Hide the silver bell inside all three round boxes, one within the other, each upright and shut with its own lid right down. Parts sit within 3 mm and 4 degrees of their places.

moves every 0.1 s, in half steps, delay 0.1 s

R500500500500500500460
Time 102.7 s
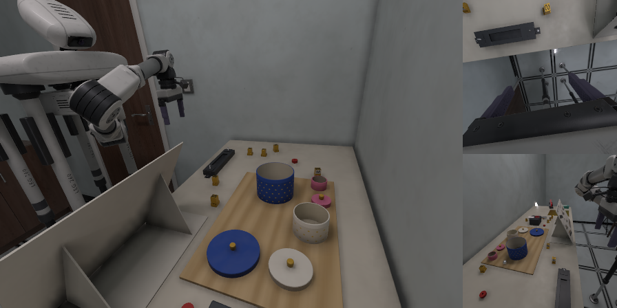C523 R435552467500600500471500404110e414516382

R500500500500500500460
R500498500500500500460
hold
R500498500500500500461
R500500500
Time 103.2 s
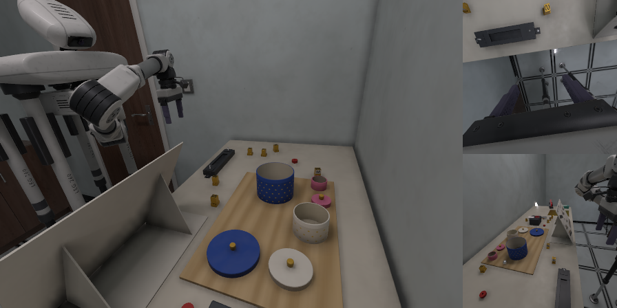C523 R436552467500600500471500404080e414516382

hold
hold
hold
hold
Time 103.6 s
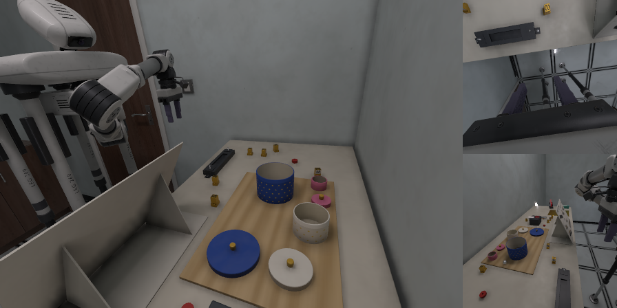C523 R436552467500600500471500404055e414516382

R500498500
R500488500e500488500
R500472500e500472500
R500456500e500458500
R500450500e500454500
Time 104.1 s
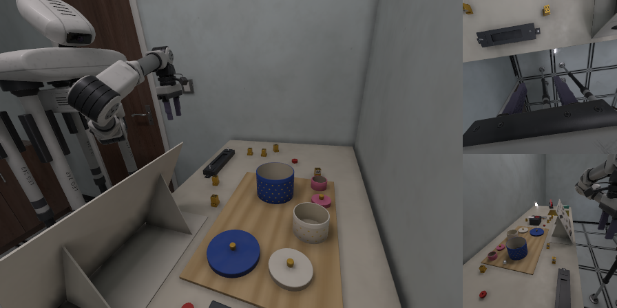C523 R436548467500600500471500404055e414514382

R500450500e500454500
R500460500e500456500
R500476500e501468498
hold
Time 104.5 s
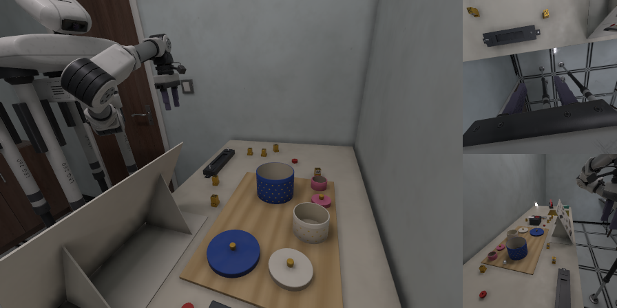C523 R436539467500600500471500404055e414504382

hold
R500500500
hold
hold
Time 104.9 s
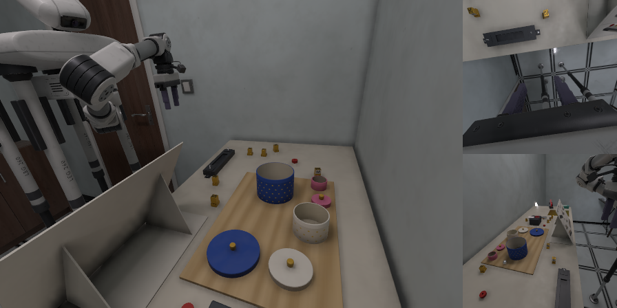C523 R435538467500600500471500404055e414503382

B504501499
B515503495
B531506489
B546509485
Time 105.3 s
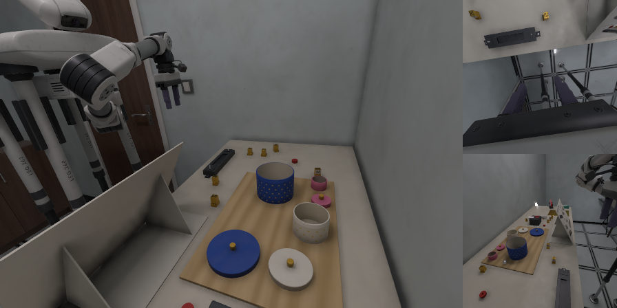C523 R438538465500600500470500404055e416502381

B555511482
B556511482
B551510483
B540508486
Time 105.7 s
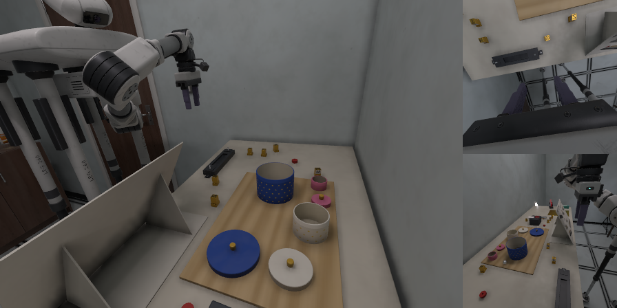C523 R461539457500600500466500406055e433502374

B525505491
hold
hold
hold
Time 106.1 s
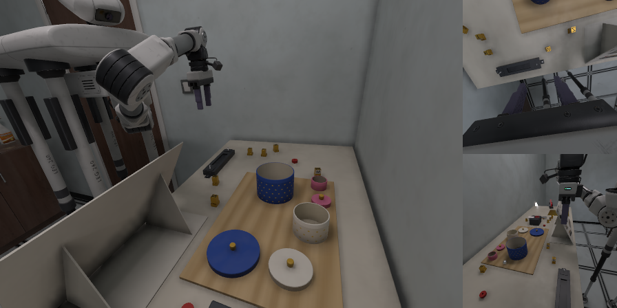C523 R470539452499600500464500407055e442503369

hold
hold
hold
hold
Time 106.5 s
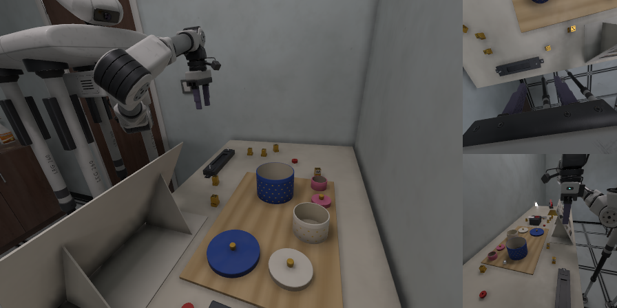C523 R469538453500600500464500407055e441502370

hold
hold
hold
R507500501502500501500
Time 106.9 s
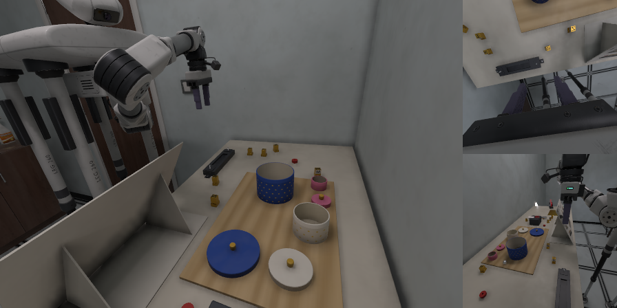C523 R469538453500600500464500407055e441502370

R521502503506500505500e504502501
R539504504509500508500e509502502
R557508504514502512500e512504505
R577514500516502512500e516506506
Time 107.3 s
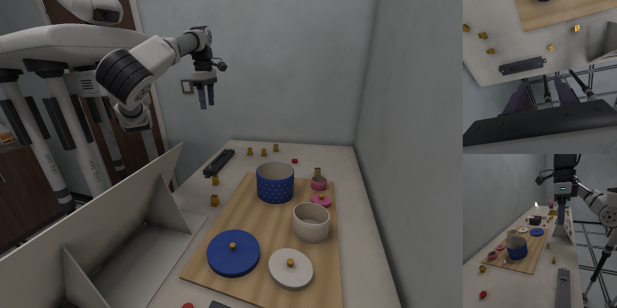C523 R475539453496600504464502407055e443503370

R597522491519504511500e517508504
R613534479519508511500e520508507
R629552464521510510500e523514507
R639568443518512507500e523514507
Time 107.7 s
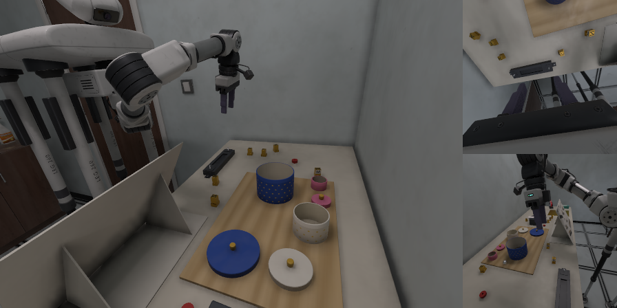C523 R495544451487597518459511409055e446504371

R643584417511516502500e520510507
R638598392507518498500e520512507
R626606366501518493500e519514506
R611610344494516492500e517516504
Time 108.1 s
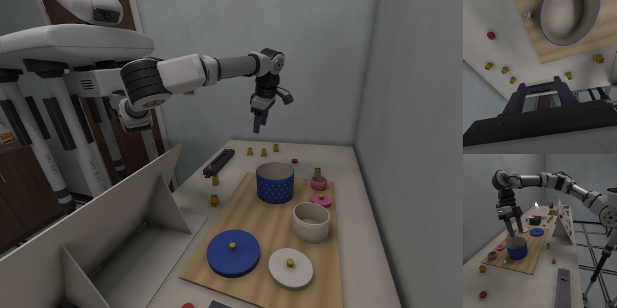C523 R524562433487595527449517416055e452507373

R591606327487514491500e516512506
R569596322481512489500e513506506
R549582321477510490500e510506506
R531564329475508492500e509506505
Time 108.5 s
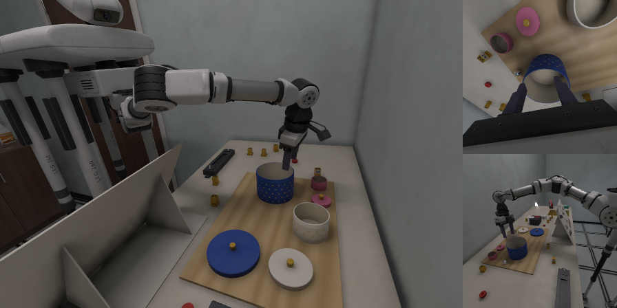C523 R541583398495598519443513419055e456510374

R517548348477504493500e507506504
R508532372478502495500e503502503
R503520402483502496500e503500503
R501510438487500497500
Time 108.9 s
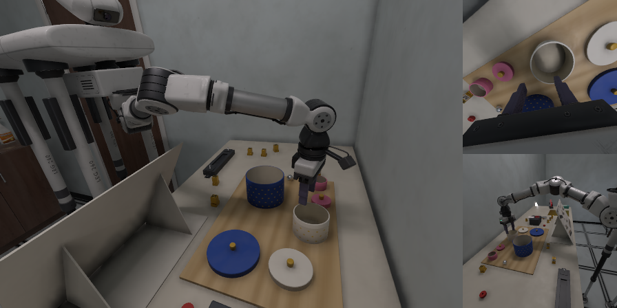C523 R545592369499600504441503420055e458512375

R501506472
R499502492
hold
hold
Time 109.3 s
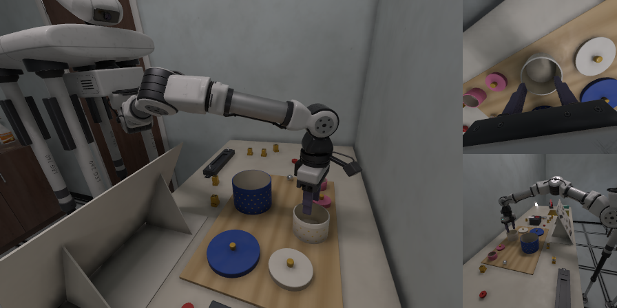C523 R545593363500600500441500419055e458512375

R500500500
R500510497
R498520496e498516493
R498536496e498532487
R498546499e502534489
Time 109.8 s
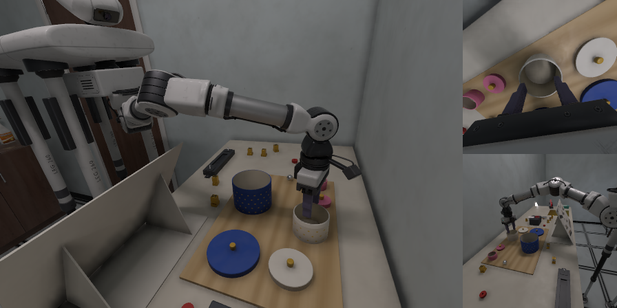C523 R545595362500600500441500419055e458514375

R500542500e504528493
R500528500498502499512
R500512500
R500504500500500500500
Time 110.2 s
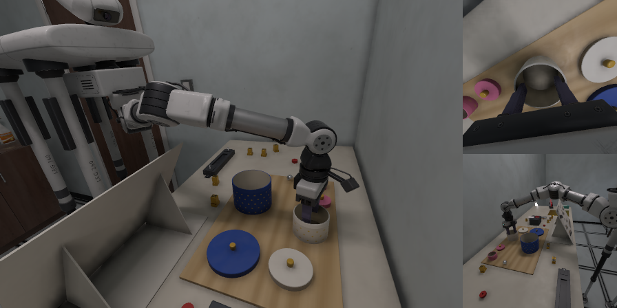C523 R545603362500600500440500420056e458519373

hold
R500498500
R499488502
R499472504
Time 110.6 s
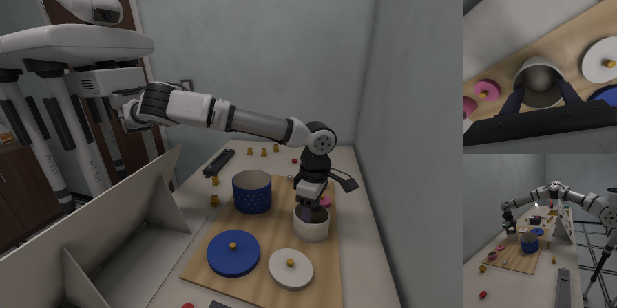C523 R544603362500600500441500420064e458519373

R494446519
R490426536e477464496
R483416557e470456495
R477420570e468468491
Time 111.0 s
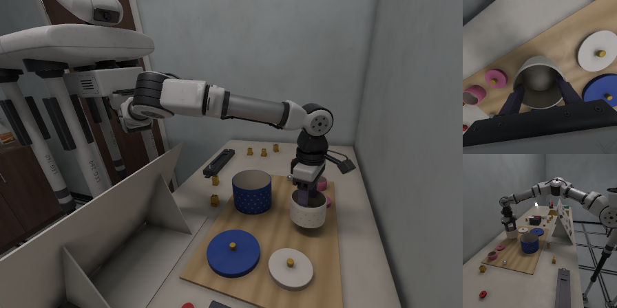C523 R543591368500600500440500420065e455514373

R473428580e469484487
R472436587e473500485
R471444594e482506487
R469452597e488502492
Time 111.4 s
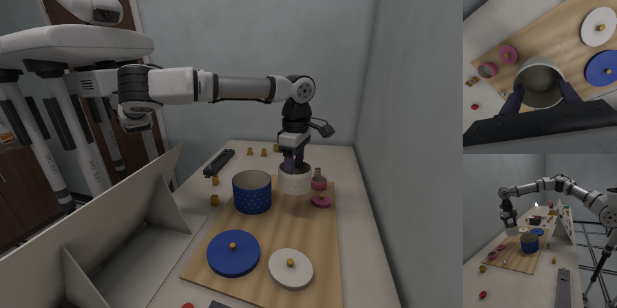C523 R537577384500600500441500420065e449509370

R468466599e497506495
R470484596e505512497
R476508580e510518498
R483526559500500500500
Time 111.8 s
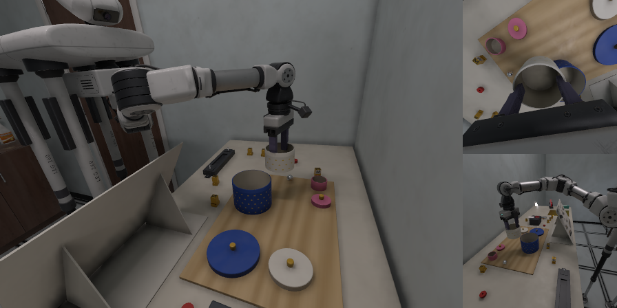C523 R531571404500600500441500420064e447511369

R490532533
R495526515
R499516502
hold
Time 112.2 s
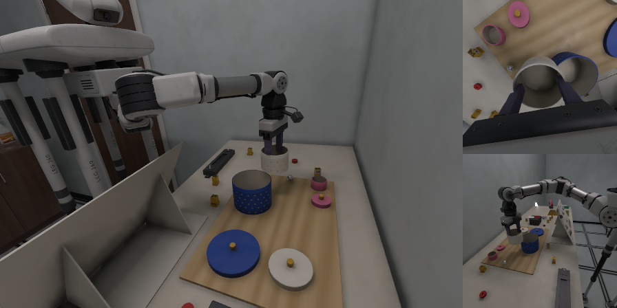C523 R529577410500600500440500420064e449513369

hold
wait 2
R491492495
R479482487
R457470476
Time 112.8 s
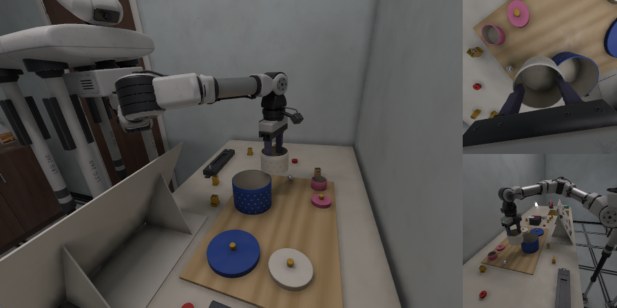C523 R528577410500600500441500420065e448513368

R437464466
R426472460
R426488460
R444514470
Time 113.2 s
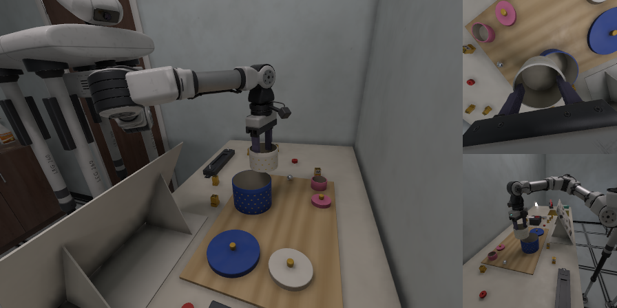C523 R517570404501600500441500420065e436510364

R463534481
R482538490
R494528495
R498514499
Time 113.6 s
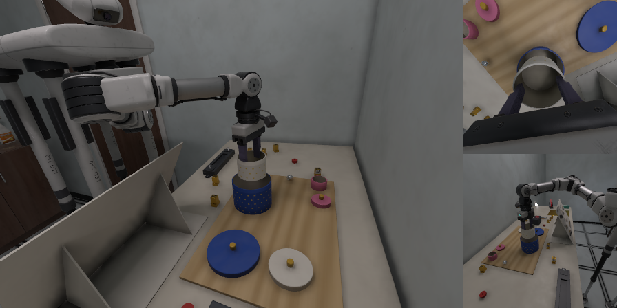C523 R508575399500600500441501420064e427512360

hold
R500500500
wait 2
R500508500
R500518500
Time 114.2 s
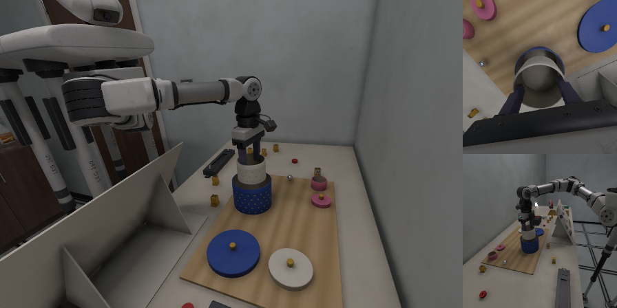C523 R508577399500600500441500420064e427513360

R497536503
R498552506
R499566504
R500574500
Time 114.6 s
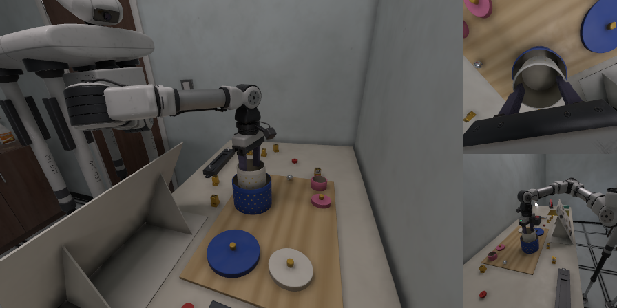C523 R508584399500600500440500420064e427516359

R500568500
R500556500
R500538500
R500522500
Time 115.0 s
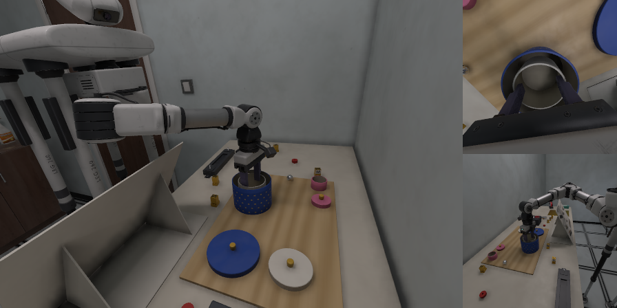C523 R508598400500600501441500419064e429523358

R500510500
hold
hold
hold
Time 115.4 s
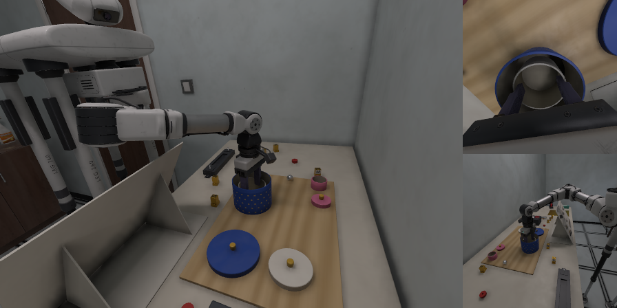C523 R508601400500600501441501420065e429524358

hold
R498502499
R498506499
R498508499
R500506500
R500504500
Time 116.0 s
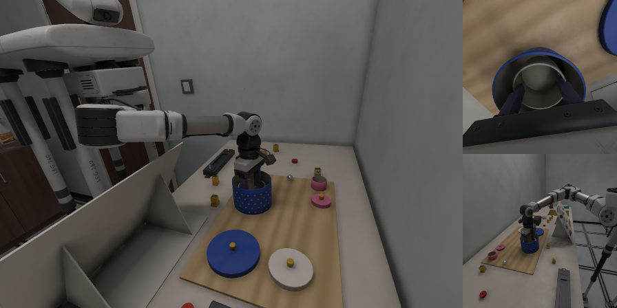C523 R508602399500600501441501420065e429525358

hold
R500502500499500502490
hold
hold
hold
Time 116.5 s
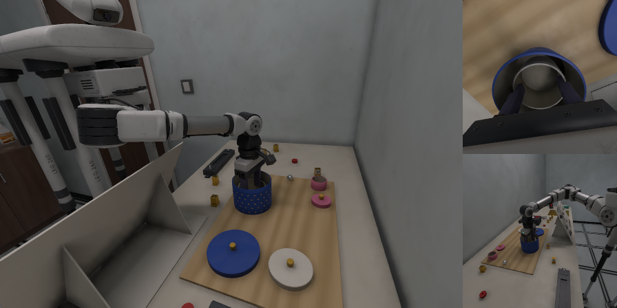C523 R508602399500600500441500420065e430525358

hold
hold
R500492500
R500480500
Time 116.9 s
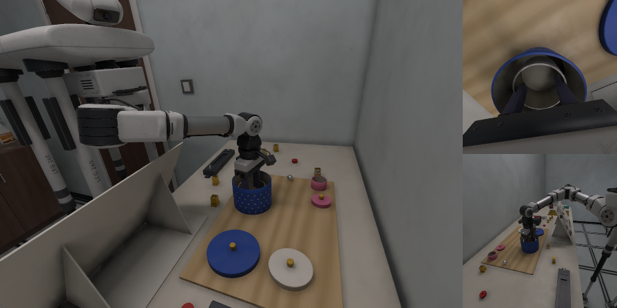C523 R508602399500600500441500420054e430525358

R500460500
R500440500
R505434504500500500478
R514446512
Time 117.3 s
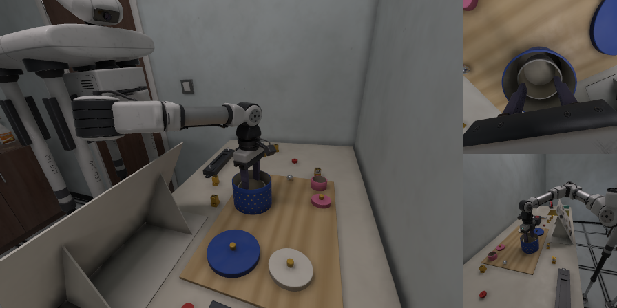C523 R508593399500600500441500420054e429521358

R532466527
R559482545
R577492561
R584500568
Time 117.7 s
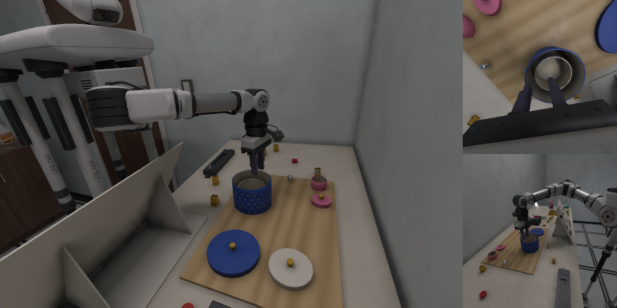C523 R516586406500600500441500420032e436517361

R586508569
R587514567
R586526566
R583536563
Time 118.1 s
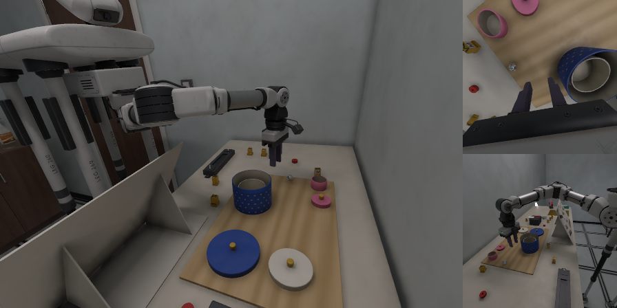C523 R534588420499600500441499420032e456520371

R568546553
R548554539
R529550522
R513538509
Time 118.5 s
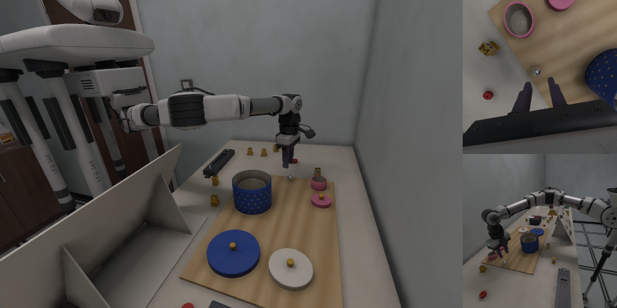C523 R546598430499600500441499420032e470526382

R504522501
hold
hold
hold
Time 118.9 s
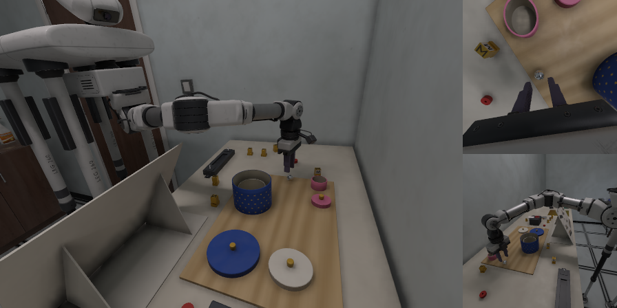C523 R547602431500600500441500419032e472529383

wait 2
R503508497
R505518494
R504532495
R501540498
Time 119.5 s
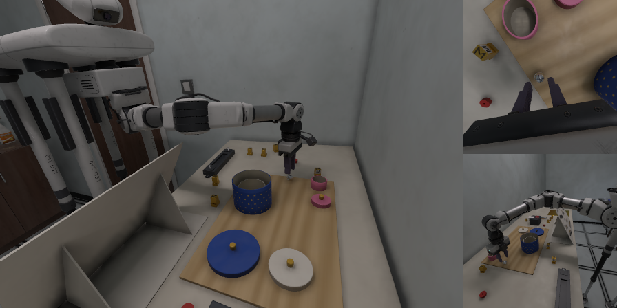C523 R548604430500600500441500420032e472530383

R500538500
R500526500
hold
R500504500
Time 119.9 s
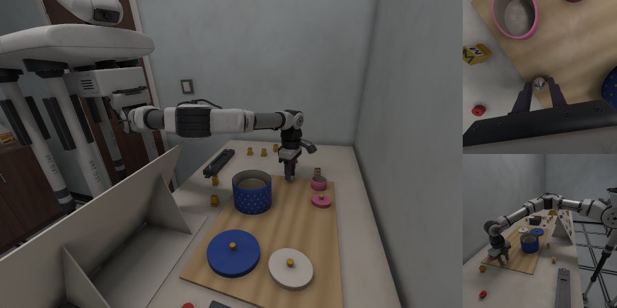C523 R548611430500600500441500419032e473533383

hold
R500500500500500500467
hold
hold
hold
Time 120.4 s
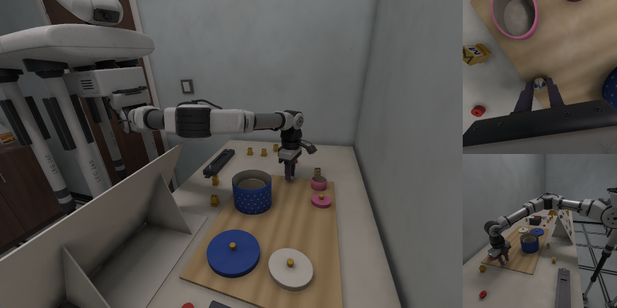C523 R548611430500600500441500419023e473534383

hold
hold
R504494498
R507482495
R522464484
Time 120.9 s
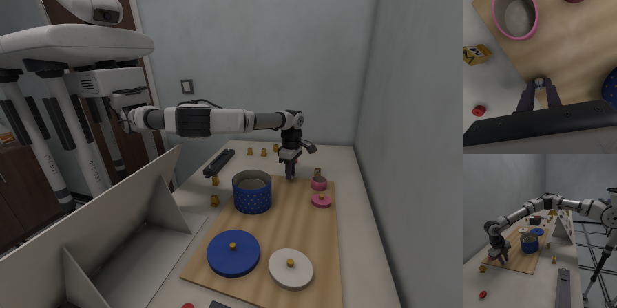C523 R548610430500600500441500419022e473533383

R545448470
R565444456
R575450446
R573468449
